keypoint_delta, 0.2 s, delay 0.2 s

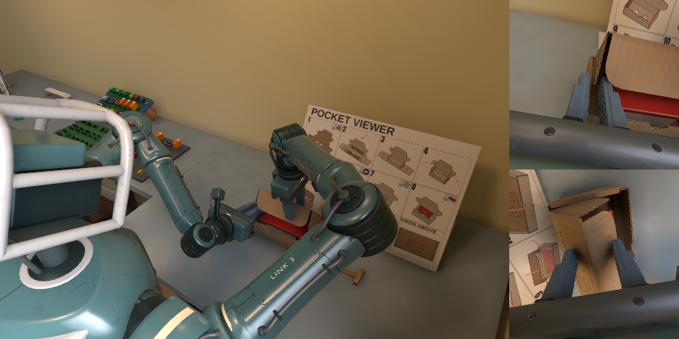R 57 636 690, 6 99 8, -58 10 -81, 42. L -45 672 734, 57 29 77, 80 2 -60, 13. Base. Camera 744, -4 60 80, 100 7 0

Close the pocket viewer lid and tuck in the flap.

R500501500498501497503500505 L488493488
